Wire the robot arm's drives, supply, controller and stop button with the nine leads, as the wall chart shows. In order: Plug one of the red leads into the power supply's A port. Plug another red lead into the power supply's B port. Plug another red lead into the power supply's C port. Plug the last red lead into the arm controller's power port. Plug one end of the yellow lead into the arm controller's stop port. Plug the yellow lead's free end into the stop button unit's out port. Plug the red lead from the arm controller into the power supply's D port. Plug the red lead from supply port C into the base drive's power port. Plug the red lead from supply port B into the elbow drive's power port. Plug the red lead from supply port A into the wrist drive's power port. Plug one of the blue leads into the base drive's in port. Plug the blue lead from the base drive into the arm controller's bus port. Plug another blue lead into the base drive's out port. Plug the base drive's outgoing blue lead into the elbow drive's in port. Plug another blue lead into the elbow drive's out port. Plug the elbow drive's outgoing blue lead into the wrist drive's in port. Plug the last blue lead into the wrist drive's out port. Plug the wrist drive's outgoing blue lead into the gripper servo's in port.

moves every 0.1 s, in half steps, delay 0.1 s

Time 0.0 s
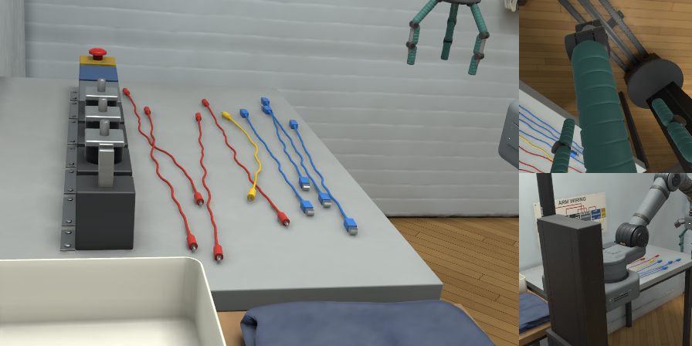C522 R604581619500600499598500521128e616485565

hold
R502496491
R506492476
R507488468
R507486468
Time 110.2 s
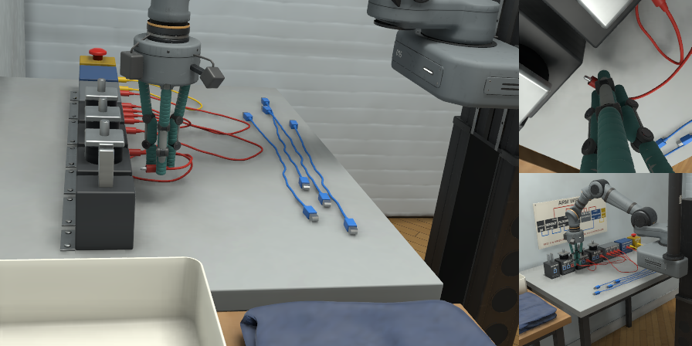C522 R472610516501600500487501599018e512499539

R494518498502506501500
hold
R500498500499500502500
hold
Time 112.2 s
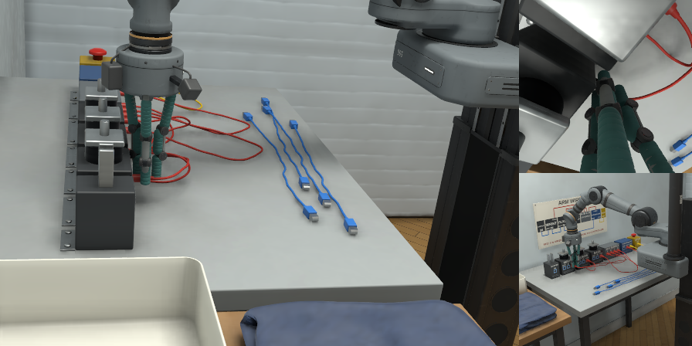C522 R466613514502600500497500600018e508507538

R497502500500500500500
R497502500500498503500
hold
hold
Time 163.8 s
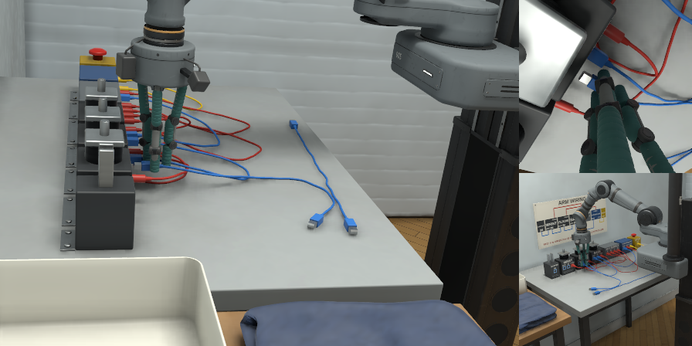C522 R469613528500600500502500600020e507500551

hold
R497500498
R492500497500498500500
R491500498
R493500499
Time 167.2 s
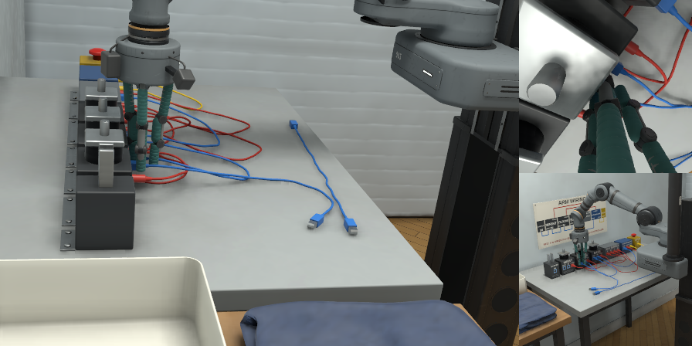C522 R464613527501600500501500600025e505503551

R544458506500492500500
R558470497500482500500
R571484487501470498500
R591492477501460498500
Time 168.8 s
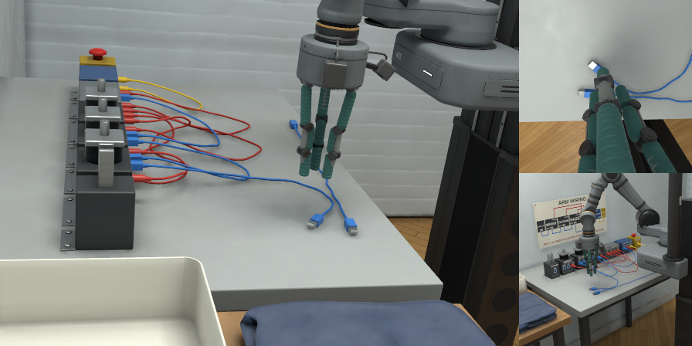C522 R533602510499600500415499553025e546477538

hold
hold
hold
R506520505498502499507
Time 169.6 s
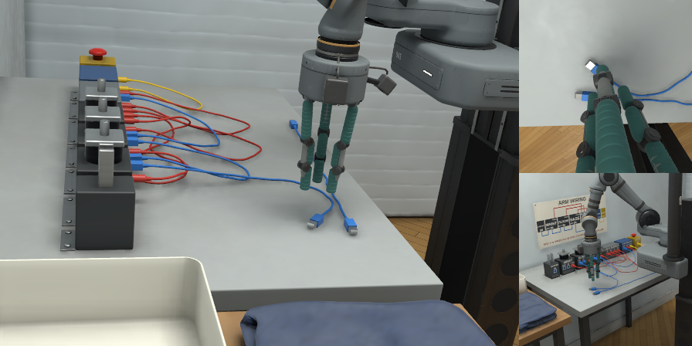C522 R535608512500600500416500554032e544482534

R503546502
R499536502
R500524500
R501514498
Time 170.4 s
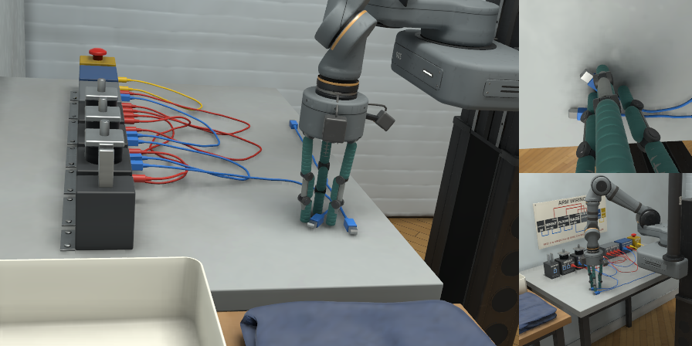C522 R537622513500600500417500555032e542491526

hold
R500500500500500500483
hold
hold
hold
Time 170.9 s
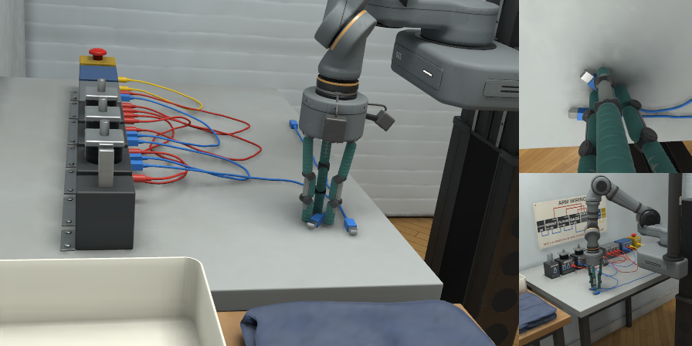C522 R537622513500600500417500555026e542491526

hold
hold
hold
hold
R497480500500502500500
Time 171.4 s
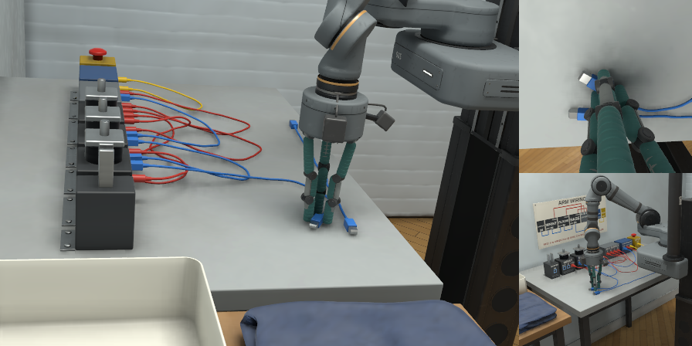C522 R537622513500600500417500555020e542491526

R494460501500504500500
R484446501500514500500
R468438498500526500500
R442438496501536498500
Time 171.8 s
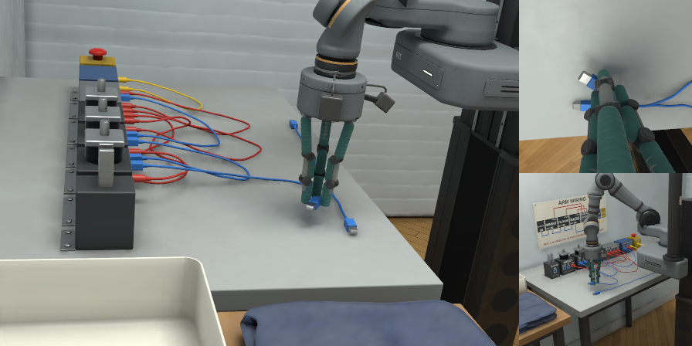C522 R535615513500600500420500560020e543485531

R417444493501542498500
R394464493500546500500
R381484494500548503500
R375496491500548503500
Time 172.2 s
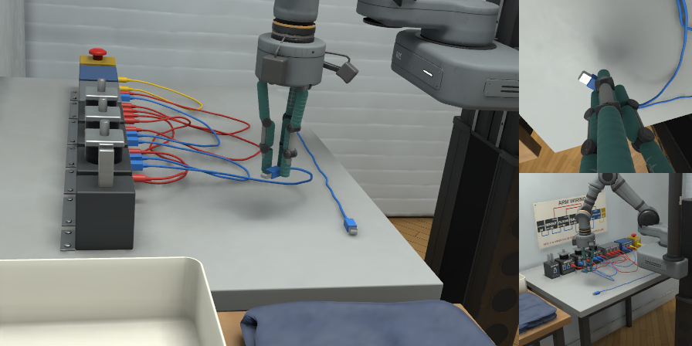C522 R515603511501600500446501584020e536481540

R376502490500548503500
R378504491499548502500
R385508492499546502500
R402522492500540503500
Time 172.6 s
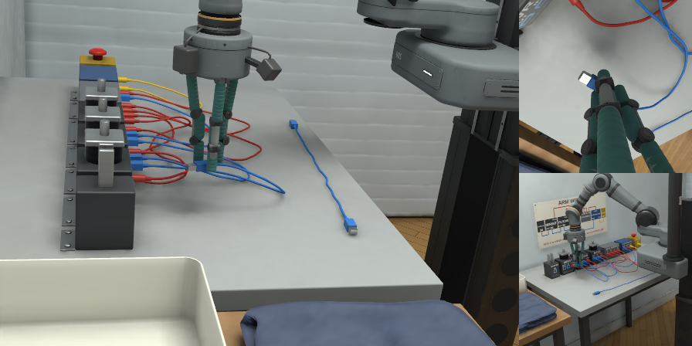C522 R488603510502600500479500598020e522490540

R428538492499532504500
R458544492499520504500
R478542493499510504500
R491526495499504502500
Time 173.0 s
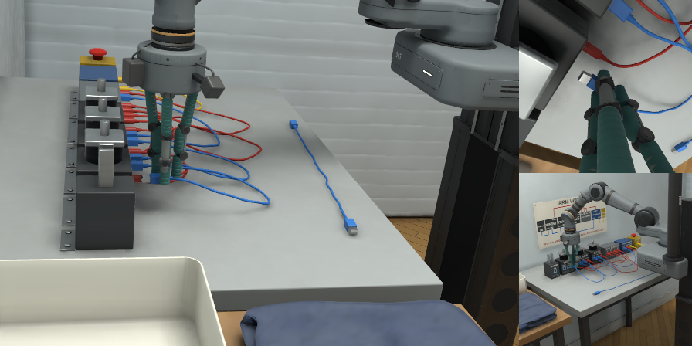C522 R475611508501600500500500600020e513502538

hold
hold
hold
hold
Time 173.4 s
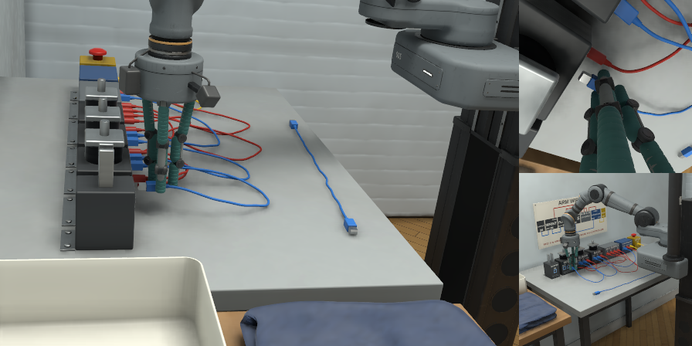C522 R474613508501600500501500600020e512504538

hold
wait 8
R496500499502502501500
R491502498
R490502497500502500500
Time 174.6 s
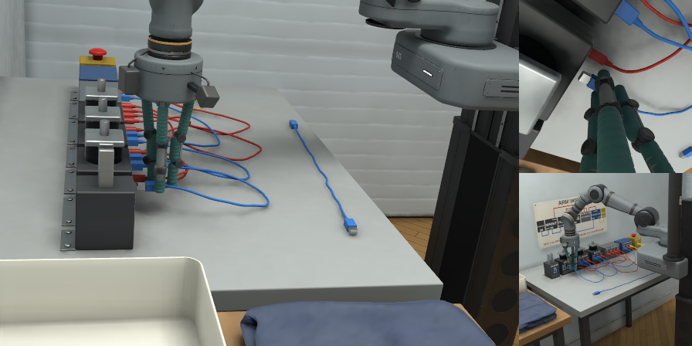C522 R474613508500600500502500600020e512505537

R491500498
R493500499
R493500499
R490500500
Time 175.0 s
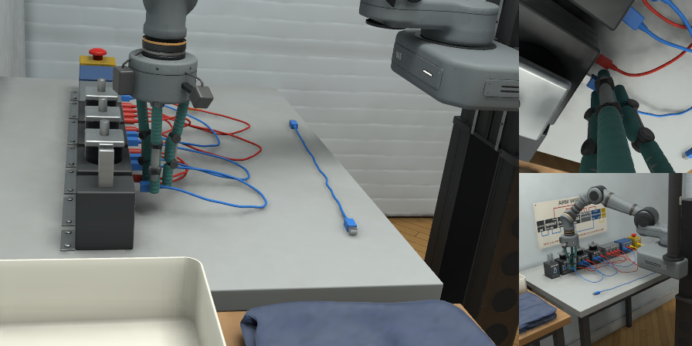C522 R472613508500600500502500600020e511506537

R490500500
R490500500
R487500497
R485500496
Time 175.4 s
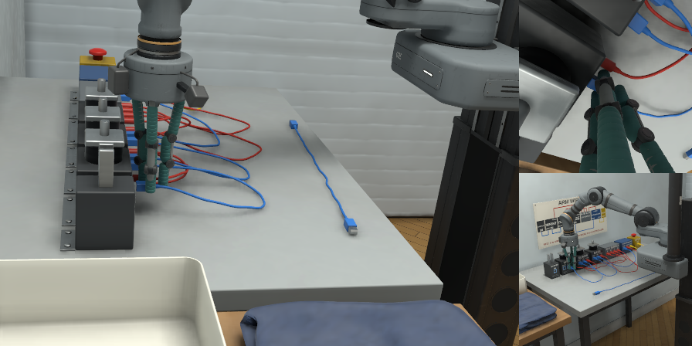C522 R470613507501600500503500600020e510508537

R482500497
R482500497
R480500497
R475502496
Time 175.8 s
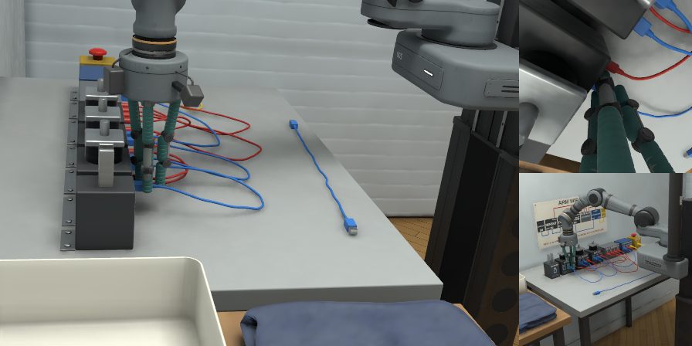C522 R469613507502600500503500600019e509510537

R471502495
R474502495
R498502499500500500500
R497502500499500504500
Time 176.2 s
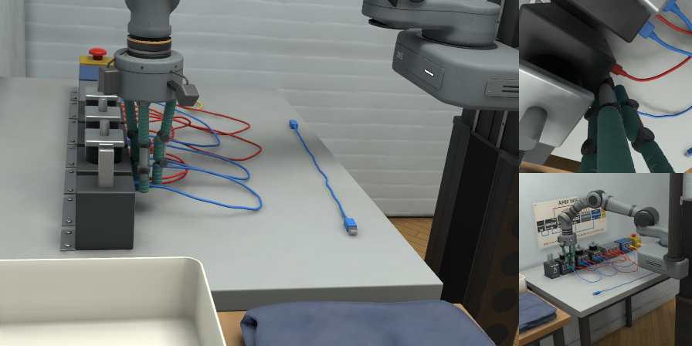C522 R468613507503600501503499600019e508512536

hold
hold
hold
hold
R499500502499498502500
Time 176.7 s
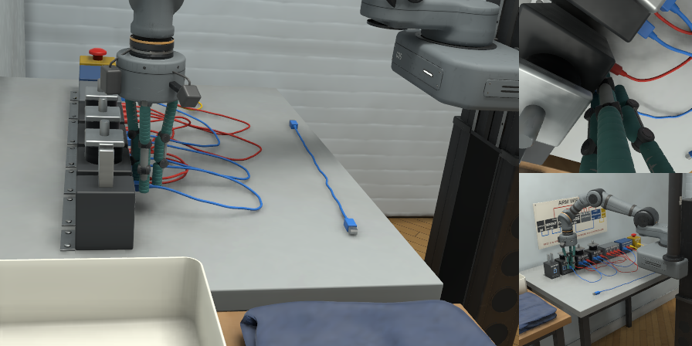C522 R468613507501600500503500600020e509510537

R502500501
hold
R502500501502500501500
hold
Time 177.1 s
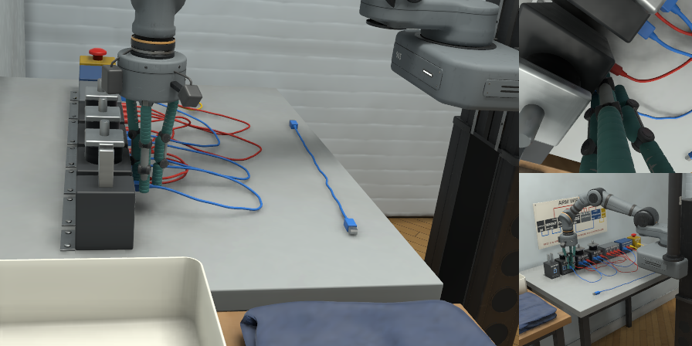C522 R468613507501600500502500600020e509509537

hold
R502500501500500500510
R503498500500500500506
R506482499
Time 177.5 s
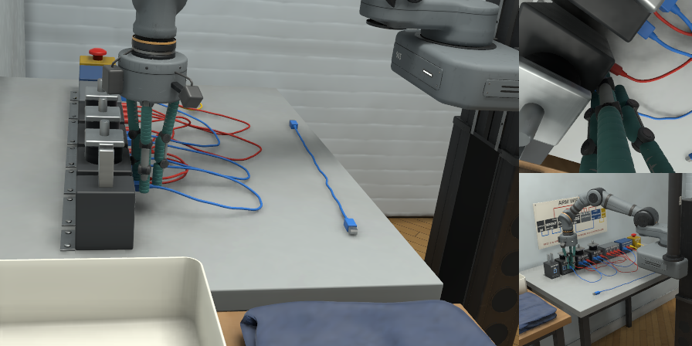C522 R468613507500600500502500600022e509509537

R513464503
R528452509500504500500
R545454520500508500500
R553470549501518498500
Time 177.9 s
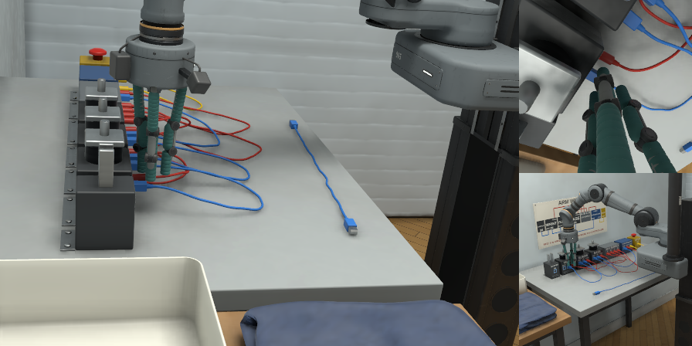C522 R471606508500600500503500600026e512502538

R554484577500528497500
R554494597500534497500
R554498610501538498500
R555500611501538498500
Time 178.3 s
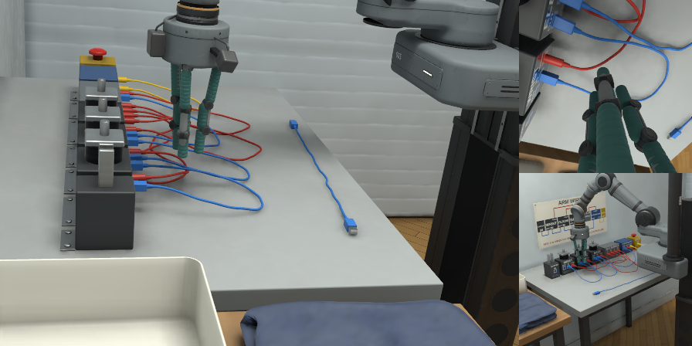C522 R483602523499600499522501597026e519487549

R555500611500538497500
R556500614500538497500
R554502613502538497500
R554502613502538497500
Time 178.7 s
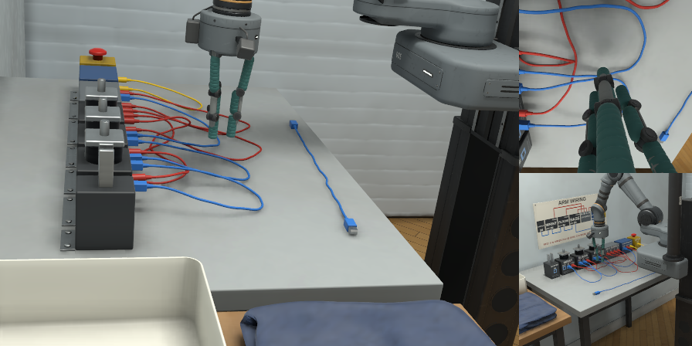C522 R495602548499600498550502587026e523478564

R553500607502536497500
R542500583501528498500
R527500556501518498500
R521500542501514498500
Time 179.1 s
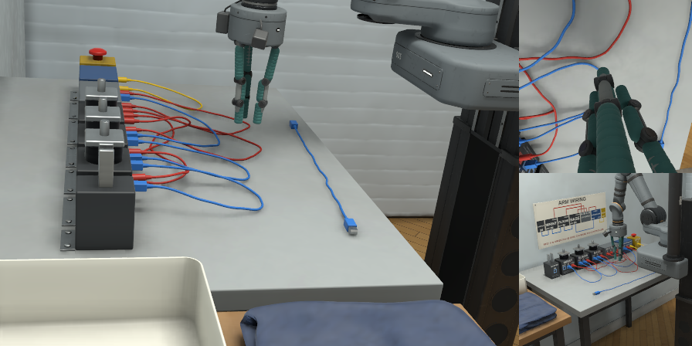C522 R506602570499600499571501571026e527473578

R519502540501514498500e508498542
R520502543501514498500e512502553
R527500556501518498500e523502561
R536498571500524500500e534502574
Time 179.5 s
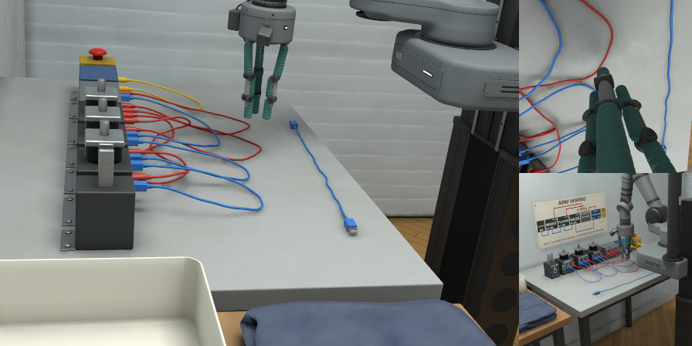C522 R510602578500600500577501564026e529472587

R542500583498528499500e539502586
R546500597498532499500e547502592
R552500606498536499500e556498594
R554498610498538499500e560500595
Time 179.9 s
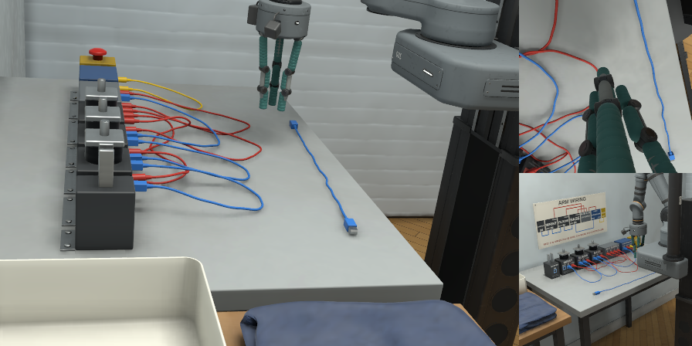C522 R519602598500600500589500545026e538472605

R554498610500536500500e561502588
R550500605501534498500e563504579
R544502593501532498500e557508567
R536500574500526500500e548506552
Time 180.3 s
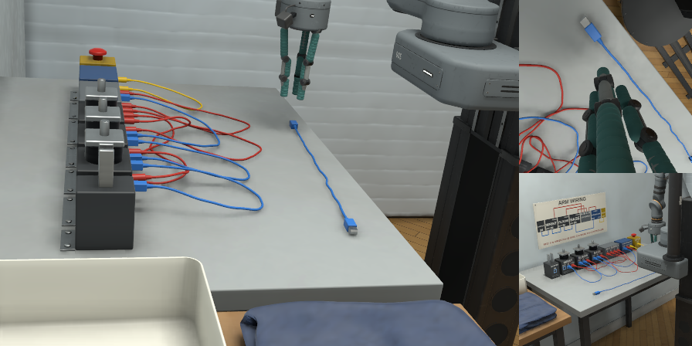C522 R530602622500600500598501519026e552472624

R525498552500518500500e533504536
R514500528501510498500e519504518
Re508502503
hold
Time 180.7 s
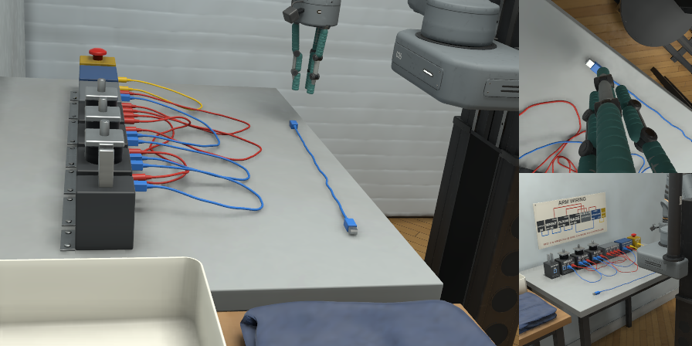C522 R536602634500600499600500504026e560473632

hold
R496520495500500500506
R493542487500502500500
R489556484
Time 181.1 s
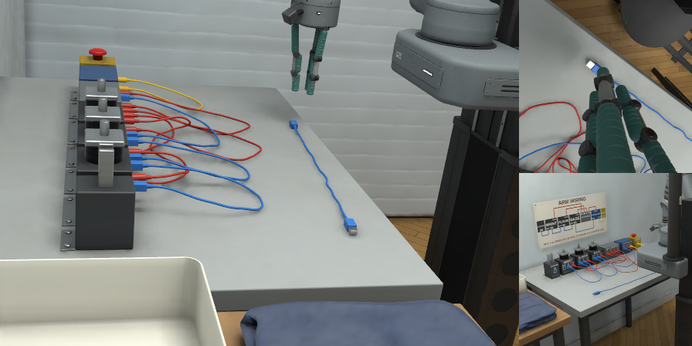C522 R536602634500600500600500504026e558475632

R489560484502502501500
R495556491
R498546496
R501534498
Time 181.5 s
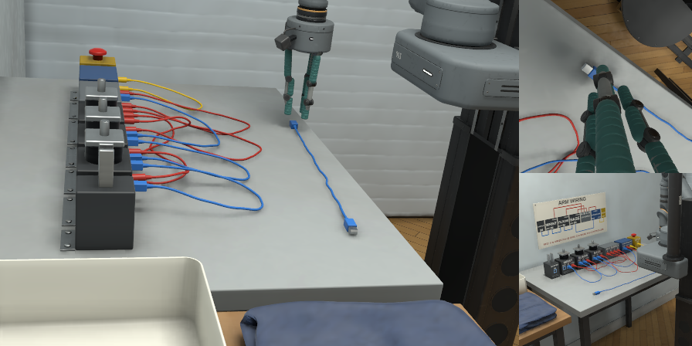C522 R534616630500600500600500502032e546485630

R501524498
R500514500
R497506500
hold
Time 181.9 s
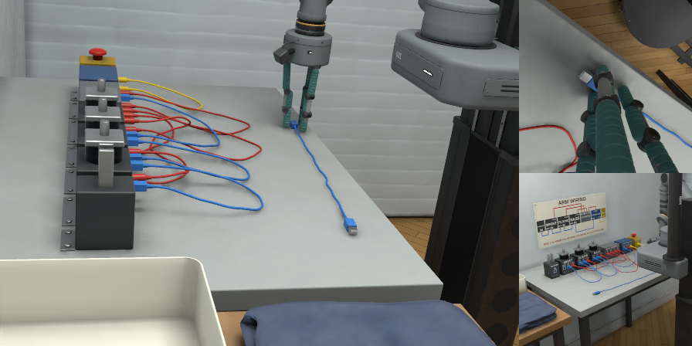C522 R534622630500600500600500502032e546490630

hold
hold
R500500500500500500484
hold
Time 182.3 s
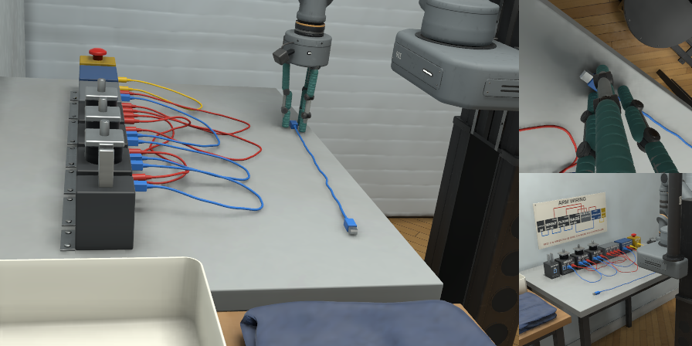C522 R534622630500600501600500502032e546490630

hold
hold
hold
hold
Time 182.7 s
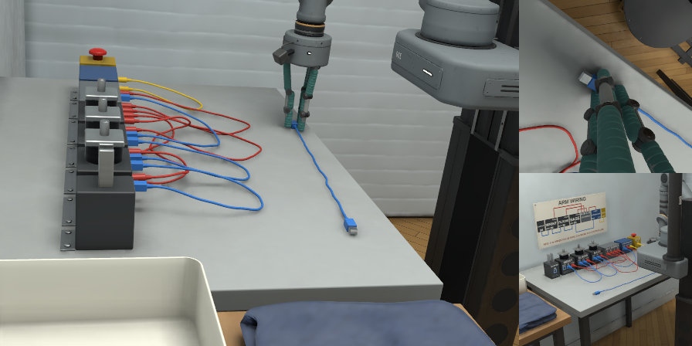C522 R534622630500600501600500502020e546490630

hold
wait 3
R500480497500498500500
R496456495500496500500
R492440484500488500500
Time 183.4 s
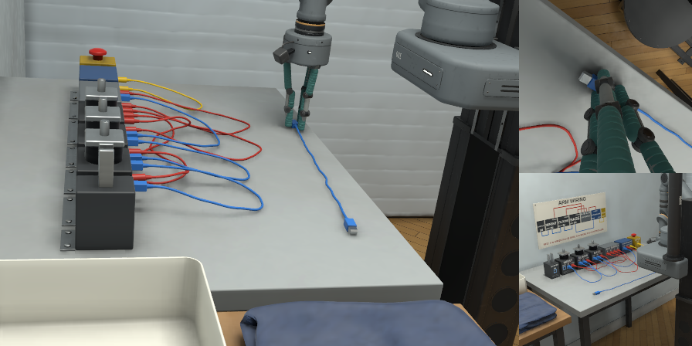C522 R534622630500600501600500503020e546489630

R486432466500478500500
R473436434500470497500
R461448407500466497500
R453470388500462497500
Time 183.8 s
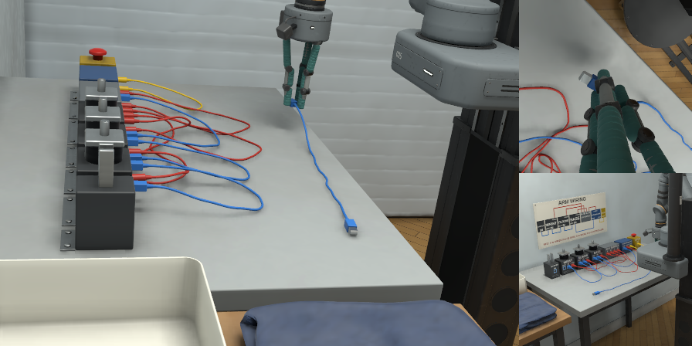C522 R530607622499600500598501517020e552478624

R449490380498462499500
R448498378500462500500
R448500378499462502500
R450500378497462500500
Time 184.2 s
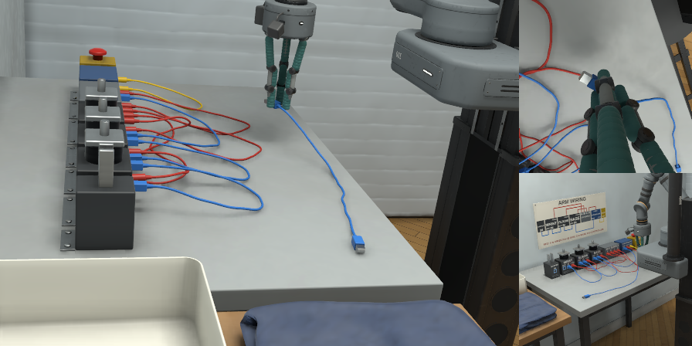C522 R521603600500600501591499541020e546477608

R449500380497462500500
R448500381499464502500
R449500380499462502500
R450500382499462502500
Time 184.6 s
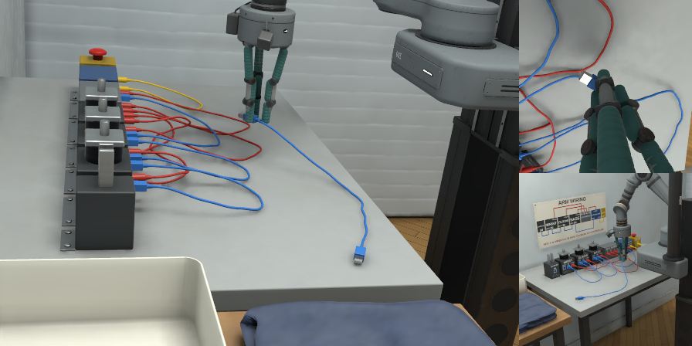C522 R510603573501600500575499566020e537482591

R450500382499464502500
R448500381499464502500
R448500381499464502500
R448500381498464503500
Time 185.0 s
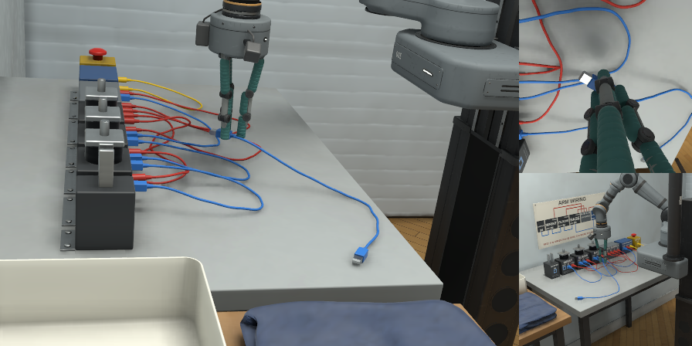C522 R498603547501600501553499585020e528489574

R448500381498462503500
R448502381500462503500
R448506384500464503500
R449520402498468503500
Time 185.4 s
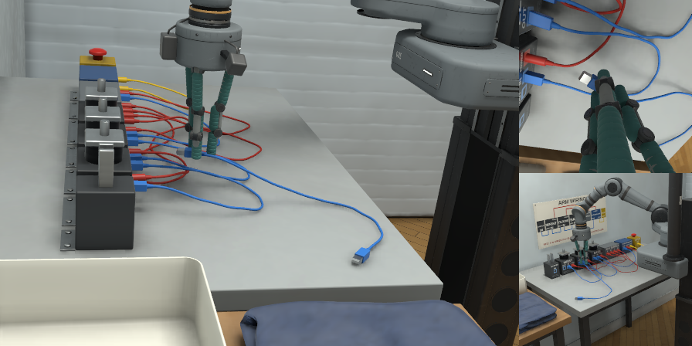C522 R486603517501600501524499597020e520499554

R455536427498472503500
R465544460498480503500
R475544486498490503500
R487526500
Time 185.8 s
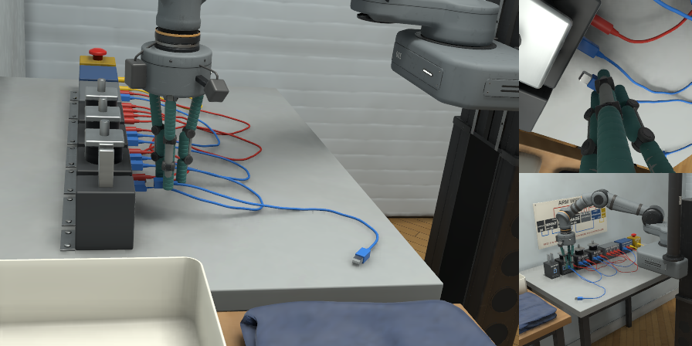C522 R477610500501600501502499600020e514512539

hold
hold
R500500500500500500500
R500502500
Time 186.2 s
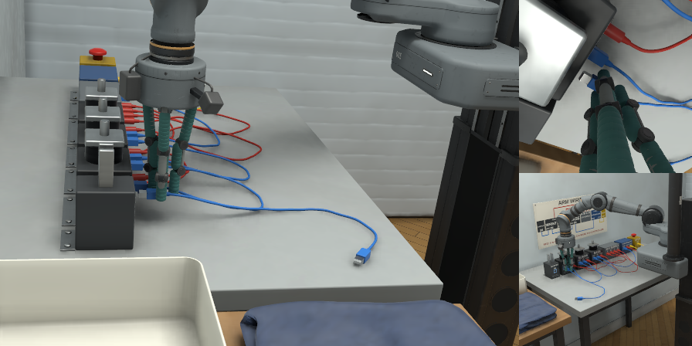C522 R475613500500600500501500600020e513514539

hold
hold
R497500500
R493500499
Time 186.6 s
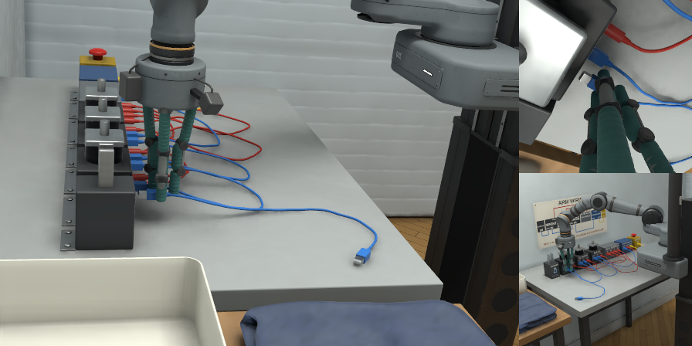C522 R475613500500600500501500600020e513515539

R491500498
R494500498
R496500499
R493500502
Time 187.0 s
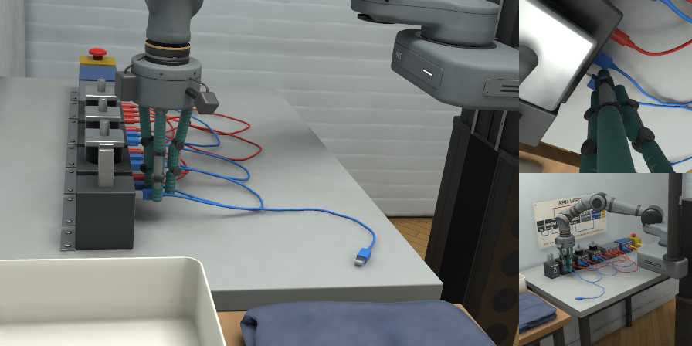C522 R474613500500600500501500600020e512516539

R492500504
R489500501
R486500499
R481500498
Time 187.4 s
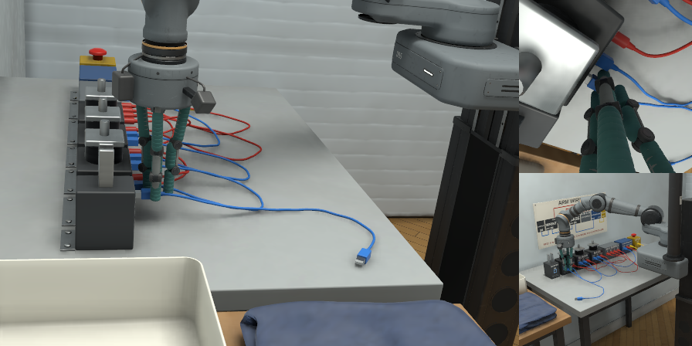C522 R473613500501600500501500600020e511516538

R478500498
R483500499
R478500498
R481500498
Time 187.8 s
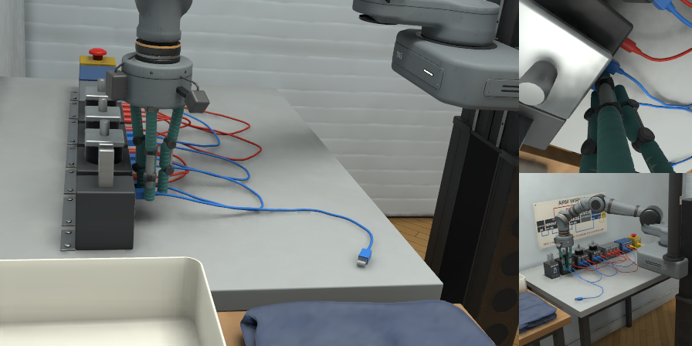C522 R471613500501600500501500600020e510518538

R477502497
R474502498499500504500
R470502497
R472502496
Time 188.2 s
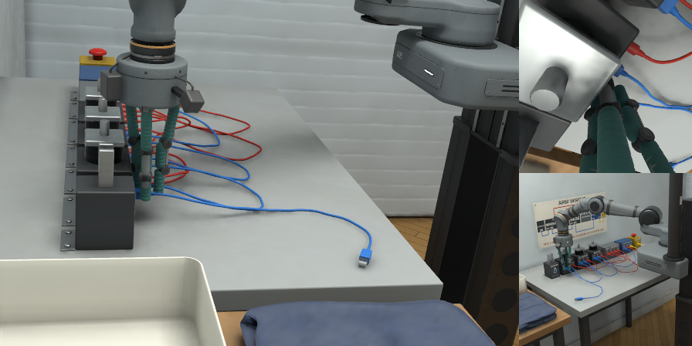C522 R469613499502600500502500600020e509520537

R497502500499498502500
hold
hold
hold
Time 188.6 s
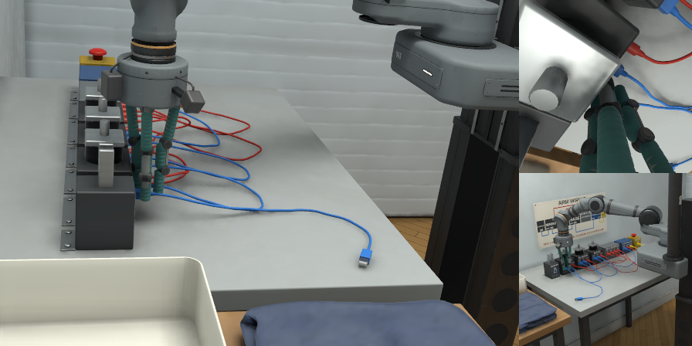C522 R469613499501600500501500600020e510519537

hold
hold
R499500502500500503500
R502500501
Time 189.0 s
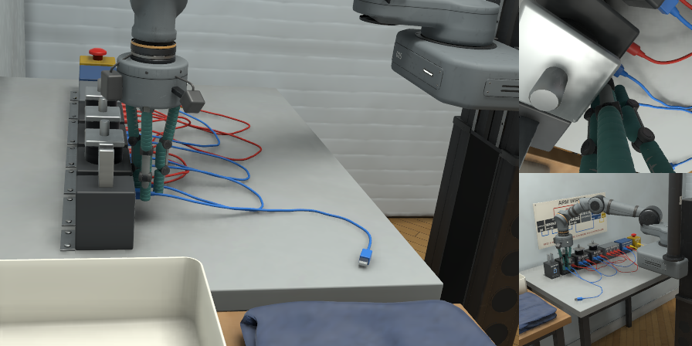C522 R469613499501600500501500600020e510519537

hold
hold
R502500501500500500510
R503496500500500500505
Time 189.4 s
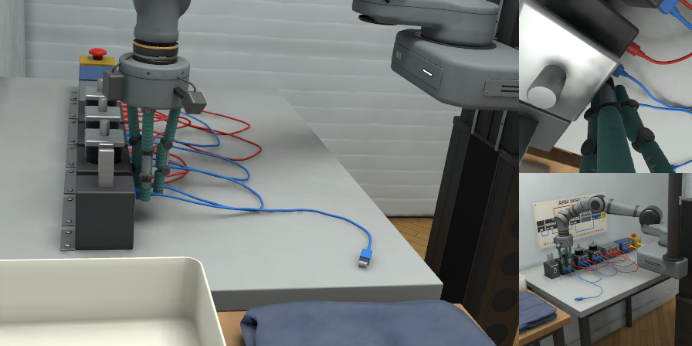C522 R469613499500600500501500600020e510518537

R506482502
R510466503
R525456507500498500500
R541456506500494500500
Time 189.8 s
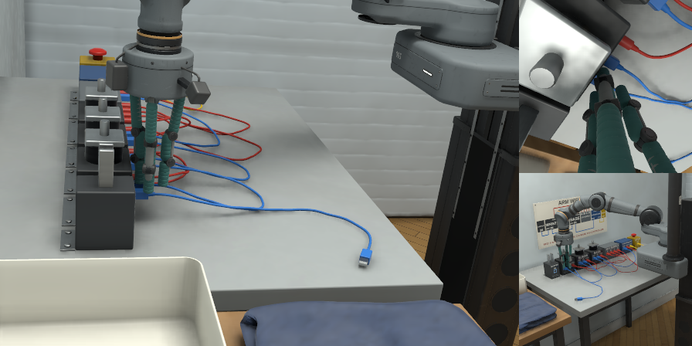C522 R471608500500600500501500600025e511515538

R549470505501486498500
R558484504501476498500
R573492501501464498500
R587494499501456498500
